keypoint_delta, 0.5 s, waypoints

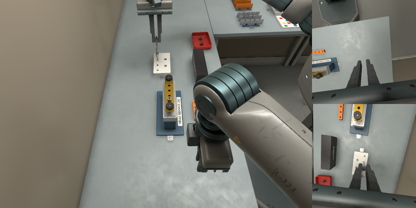R -26 529 754, -1 100 -1, -100 -1 2, 13. L 85 489 191, 0 100 0, -1 0 -100, 16. Base. Camera 729, -4 79 61, 100 5 0

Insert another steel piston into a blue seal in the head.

R526460344489500502515500501 L500500499500500501500500501 B500500500
